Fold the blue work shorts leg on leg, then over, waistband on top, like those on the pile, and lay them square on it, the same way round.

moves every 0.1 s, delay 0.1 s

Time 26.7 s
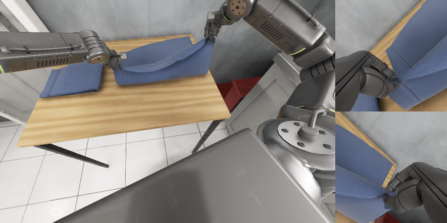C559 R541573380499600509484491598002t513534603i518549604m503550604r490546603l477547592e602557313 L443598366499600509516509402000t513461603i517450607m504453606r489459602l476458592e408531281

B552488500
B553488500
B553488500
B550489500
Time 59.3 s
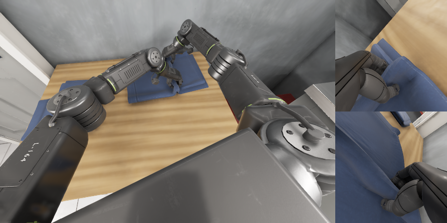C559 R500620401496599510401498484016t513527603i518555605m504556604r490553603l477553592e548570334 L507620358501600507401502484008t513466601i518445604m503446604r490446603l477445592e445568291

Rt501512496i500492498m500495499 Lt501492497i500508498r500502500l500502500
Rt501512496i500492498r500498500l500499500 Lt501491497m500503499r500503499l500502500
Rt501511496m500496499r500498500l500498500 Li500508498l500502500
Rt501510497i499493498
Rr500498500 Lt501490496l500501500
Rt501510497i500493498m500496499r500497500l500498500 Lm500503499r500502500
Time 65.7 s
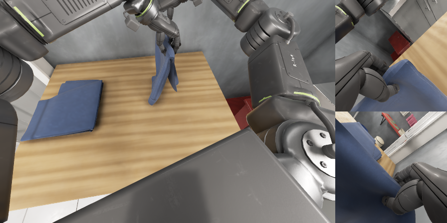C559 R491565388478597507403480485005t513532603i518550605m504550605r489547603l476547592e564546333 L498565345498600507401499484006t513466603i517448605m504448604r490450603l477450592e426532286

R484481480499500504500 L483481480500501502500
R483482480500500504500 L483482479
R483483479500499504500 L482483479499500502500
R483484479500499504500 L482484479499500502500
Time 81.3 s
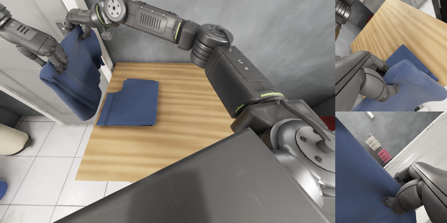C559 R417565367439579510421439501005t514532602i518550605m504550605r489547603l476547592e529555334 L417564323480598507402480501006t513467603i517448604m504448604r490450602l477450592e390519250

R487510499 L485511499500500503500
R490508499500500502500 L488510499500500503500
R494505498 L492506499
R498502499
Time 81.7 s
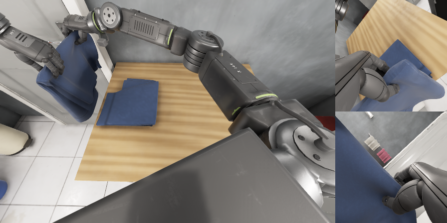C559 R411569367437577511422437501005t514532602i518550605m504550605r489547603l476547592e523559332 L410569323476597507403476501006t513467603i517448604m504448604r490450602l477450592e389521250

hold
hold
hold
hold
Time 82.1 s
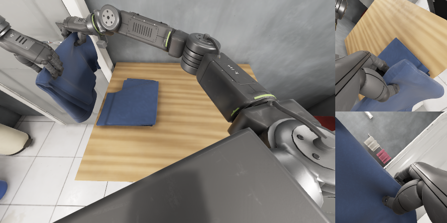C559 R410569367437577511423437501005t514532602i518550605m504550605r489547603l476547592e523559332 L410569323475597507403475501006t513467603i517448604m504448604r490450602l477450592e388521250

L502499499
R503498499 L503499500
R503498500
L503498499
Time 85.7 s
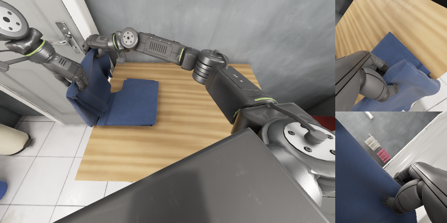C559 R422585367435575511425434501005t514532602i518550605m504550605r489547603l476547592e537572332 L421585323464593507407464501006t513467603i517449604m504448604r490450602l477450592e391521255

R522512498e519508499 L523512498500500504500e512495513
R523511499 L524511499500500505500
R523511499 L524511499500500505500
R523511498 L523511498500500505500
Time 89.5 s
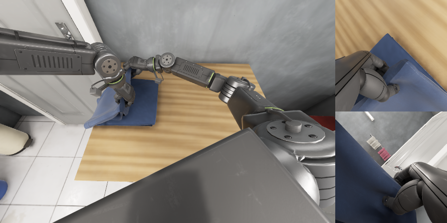C559 R453607367432572511427431501005t514532602i518550605m504550605r489547603l476547592e562591323 L453607323443582507418443501006t513467603i517449604m504448604r490450602l477450592e413523276

R513510498 L513511498501501503500e509513511
R513511498500500501500 L514511498501500504500e509514511
R513512498 L515512498500500504500e509517512
R514512499 L515512499500500504500e508520512
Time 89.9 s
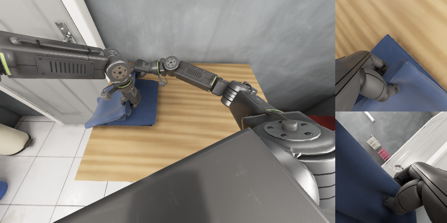C559 R457611366431571511428430501005t514532602i518550605m504550605r489547603l476547592e565594320 L457611323440579507420439501006t513467603i517449604m504448604r490450602l477450592e415527280

R514512499 L515512499500500503500e507522511
R514511499500500501500 L514512499500500503500e507522510
R513511498 L513512498501500503500e509518509
R513511498 L513511498501500503500
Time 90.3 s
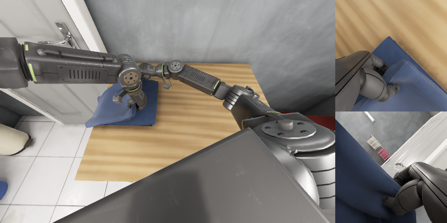C559 R462615366430571511429430501005t514532602i518550605m504550605r489547603l476547592e567597317 L462615323437577507423436501006t513467603i517449604m504448604r490450602l477450592e418533283

R512510498 L513510498501500503500
R511509499500500501500 L512509499500500503500
R509508499 L510508499500500503500
R508507498 L508507498
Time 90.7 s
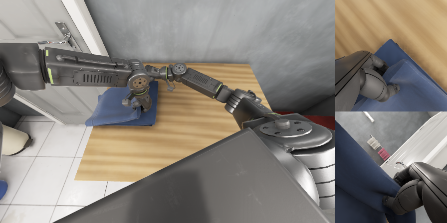C559 R466619366430570511429429501005t514532602i518550605m504550605r489547603l476547592e569599315 L466619323434575507425434501006t513467603i517449604m504448604r490450602l477450592e423536286

L505504498
hold
hold
R500499499
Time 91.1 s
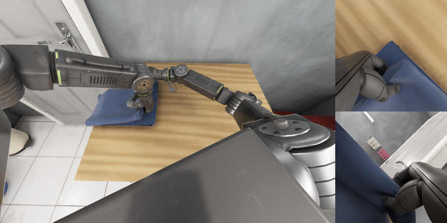C559 R467620366430570511430429501005t514532603i518550605m504550605r489547603l476547592e569600314 L467620323433574507426433501006t513467603i517449604m504448604r490450602l477450592e424536286

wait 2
R502500499 L502500499500500501500
R504501499 L503501499
R506502499500500501500e502500499 L505503499
R507502499 L506503499500500501500e504508503
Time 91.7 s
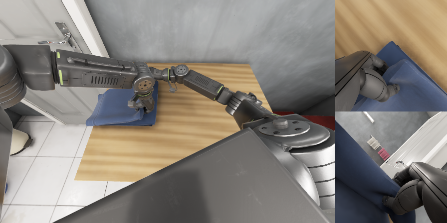C559 R468620366430570511430429501005t514532603i518550605m504550605r489547603l476547592e570600314 L467620323433574507426433501006t513467603i517449604m504448604r490450602l477450592e425537287

R508503500 L508504500e505512504
R509504500500500501500 L509504500500500502500e505514504
R510504500 L509504500e505515504
R511504500500500501500 L509504499501500502500e506515504
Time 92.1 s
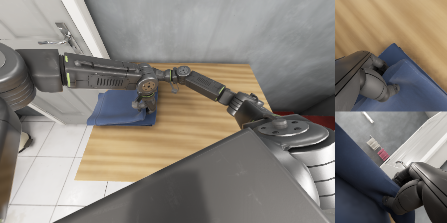C559 R470622367429569511430428501005t514532603i518550605m504550605r489547603l476547592e571600313 L470622323432573507427432501006t513467603i517449604m504448604r490450602l477450592e427540288

R511504500 L509504499e505513503
R510504500501500501500 L509504500501500501500e506512503
R510504499 L508504500500500501500e506513503
R509504499500500501500 L508504500e506515503
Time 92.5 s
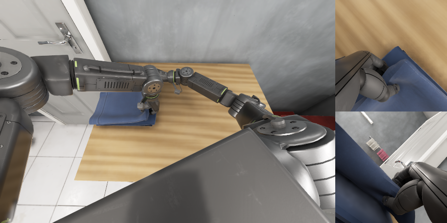C559 R474623367428569511431427501005t514532603i518550605m504550605r489547603l476547592e572601312 L473623323430571507428430500006t513467603i517449604m504448604r490450602l477450592e428544289

R508503499500500501500 L507503499500500501500e506514503
R506502499 L505502499e504512502
R504501499 Le503509501
L502501499
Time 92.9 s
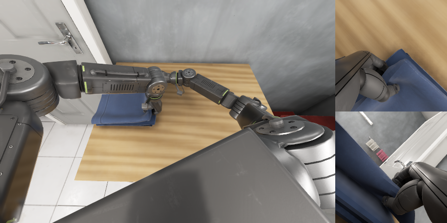C559 R477625367427568511432427501005t514532603i518550605m504550605r489547603l476547592e573602310 L475625324429571507429429501006t513467603i517449604m504448604r490450602l477450592e430549290

L501500499
hold
hold
R501499499t501510497i499493498m500498499r500500499l500502500 Lt501491497i500505499m500501500r499500500l500499500e499504500
Rt500498500i499503500m499506500r500508500l500509501 L501499499t500503500i500497500m500494501r499492501l499491501
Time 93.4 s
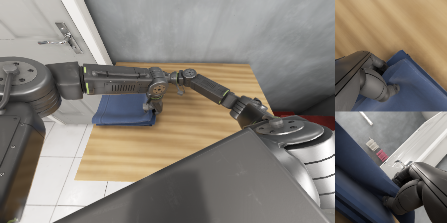C559 R477625367427568511432427501005t514532603i518550605m504550605r489547603l476547592e574602310 L476625324429570507429429501006t513467603i517449604m504448604r490450602l477450592e430549290

R501498499t499484502i499514501m499514501r500515500l500519500 L502498499t500518502i501487501m500486501r500486500l499487501e499508500
R501497499t499480501i500517500m500517500r500518499l500517500 L501497499t500522502i501485501m500485501r501484499l500486500e498509500
R500496499t499480501i500515500 Lt500520501i500487500m500486501r501488499l501488499e497510499
R499496499t500488500i500507499r500508499l501507499 L498498499t500510500m500487501e496511499
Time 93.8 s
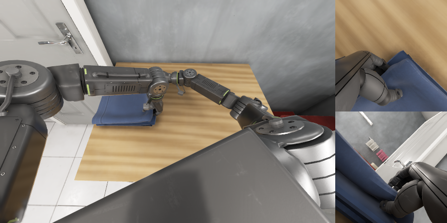C559 R478625367427568511432427501029t513520604i518562606m503562606r489561603l476563593e574602310 L476625324430571507429429501029t513480605i518438606m504440605r489438603l476438593e430551290

R498497499t500491500i500502500m500502500r500503500 L497498498500500501500t500503500i500494500m500490500r500498500e496512499
R498498499t500492500 L497498499m500491500e497510499
R498497499 L497498499
R499497499t500494500 L498497499
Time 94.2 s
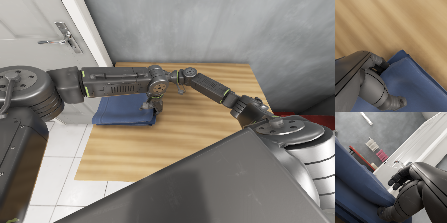C559 R477623367427568511432427501045t513511604i518569605m504568605r489569602l477570592e574601311 L476623324429570508429429500047t513490605i518431605m504430605r490431602l477430592e428554290

R501497499 L500497499
R503497499 L502497499m500498501
R505496499 L505497499i500501500m500499501
R507496498t500498500 L508497498i500502500m500501501
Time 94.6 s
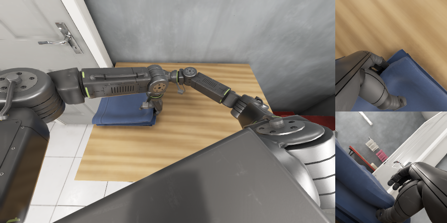C559 R478623367427568511432427501048t512507604i518569605m504568605r489569602l477570592e575601311 L476623324429570507430429501048t513490605i518430605m504428605r490431602l477430592e428554290

R510495498t500501500 L511496498
R512494498t500504500 L513495498m500503500
R514494499 L514495499m500503499e513494503
R515494499 L515495499m500503499
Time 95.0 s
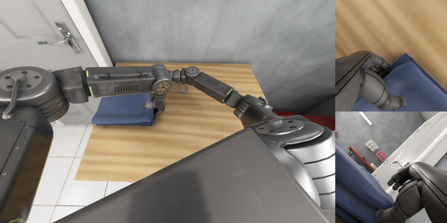C559 R481621367427568511432427501048t512507604i518569605m504568605r489569602l477570592e577600310 L479622324429570507430429501047t513490605i518432605m504429606r490431602l477430592e431554290

R516495499 L516495499
R517494499 L517494498
R517494498 L517494498e516496503
R518494498 L518494498e518493502
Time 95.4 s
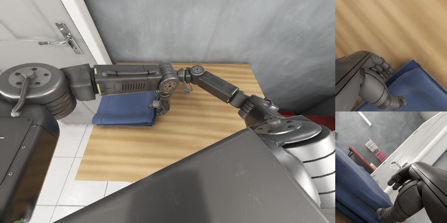C559 R486620367427568511432427501046t512510604i518568605m504568605r489569602l477570592e581599308 L484621324429570507430429501046t513490605i518432605m504432605r490431602l477430592e435553291

R519493499 L519494499e518494502
R519493499t500498500i500503500m500503500r500503500l500503500 L519492499500500499500t500503500i500497500m500497500r500497500l500496500e518495502
R517492498500500499500t500492500i500508500m500509500r500509500l500507499 L517489497500499497500t500509500i500491500m500491500r500491500l500492499e511495501
R514492497499500497500t500487500i500513500m500514500r500514500l500510498 L514485496500497494500t500514500i500486500m500486500r500487500l500489497e502495500
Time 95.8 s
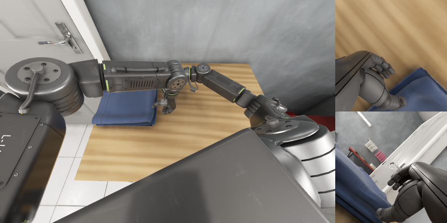C559 R492618367427568511432427501047t512510604i518569605m504569605r489569602l477571592e585597307 L491618324429570507430429501047t513490605i518431605m504431605r490431602l477429592e441551292

R514490497499501495500t500483499i500516499m500516499r500515500l500511496 L512480495501496491500t500516499i500487500m500484500r500483500l500489495e494493499
R514489496499501494500t500487499i500512499m500513500r500513500l500509495 L511477495501495490500t500513498i500491499m500487500r500489500l500492496e492493499
R516488496499501493500i500507499 L512473495501494488500i500493498r500493500l500494497e491492499
R517487496499500492500m500503500l499505497 L513471494500493487500i500496499l499495497
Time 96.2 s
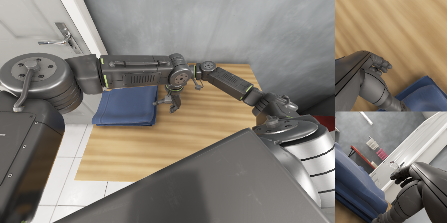C559 R498615367431572511428431502080t512491604i518588605m503588605r489589603l477584588e592590306 L496612322436577505423436497081t513509604i518415605m503412605r490412602l477417588e440548292

R519486496499500491500l499504498 L513469493500492486500r500498500
R520485496499501491500 L511467493500492486500e486484496
R521484495499501491500 L509465492501492485500e485478495
R522484494499501490500 L507463492502491485500e481478493
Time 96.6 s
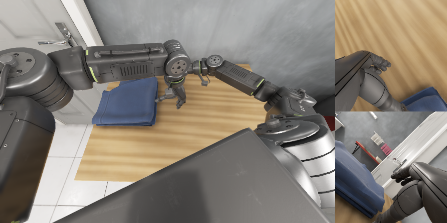C559 R505611366439578511422438504080t512490603i518588605m503590605r489590603l477588586e598582306 L501602320449586500414449489081t513511603i518411604m503410605r490410602l477415587e435542290

R522483493498501490500 L504462491502490486500e479481492
R521482493498502489500 L501462490502489487500e478483491
R521482493497502489500 L497461490503488488500e477476488
R521482492497503488500 L494461490503487488500e477473486
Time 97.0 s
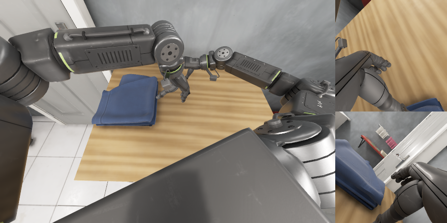C559 R512606364447584510416447506080t512490603i518588605m503590605r489590603l476588586e602574305 L503591318462593498410462480081t513511603i518411604m503410605r490410602l477415587e429537288

R521482491497503488500 L491461490503488488500e474476484
R520482491497503488500 L488461489503488488500
R520483491496503489500 L486463489503488489500
R519483492496503489500 L485464489503489489500
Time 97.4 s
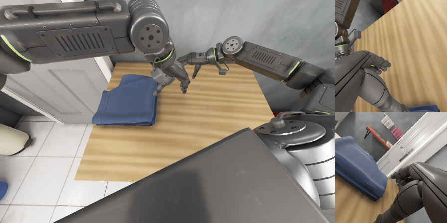C559 R520600361461592508409461511080t512490603i518588605m503590605r489590603l476588586e608562302 L500576315477597497410478464081t513511603i518411604m503410605r490410602l477415587e418528282

R518484491497502490500 L484466490502489490500
R516485491497502490500 L484467490502490490500
R515486491497502491500 L485469490502491491500
R514487492497502491500 L485472491502492492500
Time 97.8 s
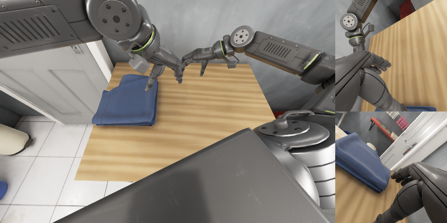C559 R526596359471596506406471515080t512490603i518588605m503590605r489590603l476588586e610557300 L496566312488599498412489453081t513511603i518411604m503410605r490410602l477414587e411526277

R512488493498502492500 L486475492502492493500
R511490494498502493500 L488478493502493494500l500498499
R507493496 L492485495
L496492497501498498500
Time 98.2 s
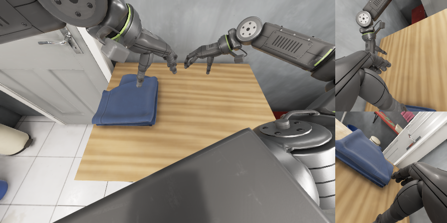C559 R531592357481598503403481518080t512490603i518588605m503590605r489590603l476588586e611553298 L492557310498600500417498444081t513511603i518411604m503410605r490410602l477413586e403523271

hold
hold
hold
L499500498
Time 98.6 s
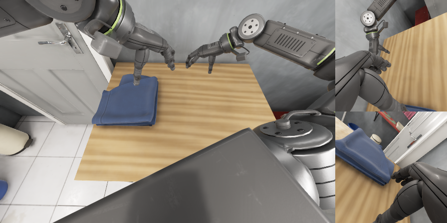C559 R532591357482598503403482518080t512490603i518588605m503590605r489590603l476588586e611553298 L491556310499600500418499443081t513511603i518411604m503410605r490410602l476412586e403523270

hold
hold
L499500498
hold
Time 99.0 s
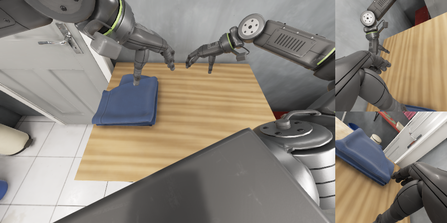C559 R532591357482598503403482518080t512490603i518588605m503590605r489590603l476588586e611553298 L491556310499600500418499443081t513511603i518411604m503410605r490410602l476412586e403523270

L499500498
hold
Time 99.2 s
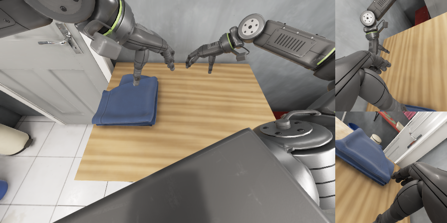C559 R532591357482598503403482518080t512490603i518588605m503590605r489590603l476588586e611553298 L491556310499600500418499443081t513511603i518411604m503410605r490410602l476412586e403523270

hold
hold
hold
hold
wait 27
done
